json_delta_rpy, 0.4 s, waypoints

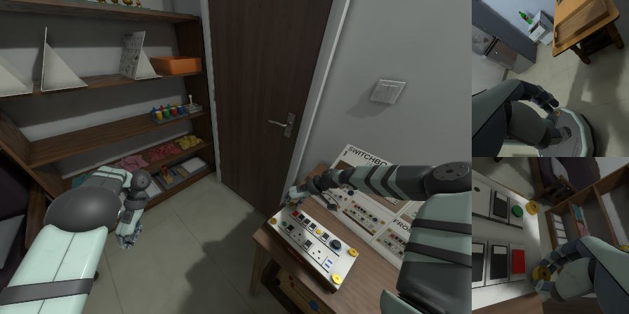R 491 -371 852, 12 -5 -99, 40 92 1, 17, tips 12 24 104, 20 54 106, 5 53 105, -8 36 47. L 495 239 880, 1 0 -100, 88 -48 1, 31, tips 13 -17 104, 19 -61 106, 5 -61 105, -8 -34 55. Base. Camera 140 -24 1413, 78 -21 -59, -26 -97 0

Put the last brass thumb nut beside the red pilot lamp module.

{"right": {"position": {"x": 2.7, "y": -1.6, "z": -1.1}, "grip": 0.02, "thumb": {"thumb_x": 1.7, "thumb_y": 16.9, "thumb_z": -5.1}, "index": {"index_x": -1.4, "index_y": -10.0, "index_z": -3.0}, "middle": {"middle_x": -0.2, "middle_y": -6.7, "middle_z": -3.5}, "ring": {"ring_x": 0.0, "ring_y": 0.0, "ring_z": -0.1}}, "left": {"position": {"x": -0.3, "y": -0.1, "z": 0.3}, "thumb": {"thumb_x": -0.1, "thumb_y": -0.1, "thumb_z": 0.0}, "index": {"index_x": 0.0, "index_y": -0.6, "index_z": 0.0}, "middle": {"middle_x": 0.0, "middle_y": 0.1, "middle_z": 0.0}, "ring": {"ring_x": 0.0, "ring_y": 0.2, "ring_z": -0.1}}, "base": {"forward": -0.1, "left": 0.2, "turn_left": 0.0}}
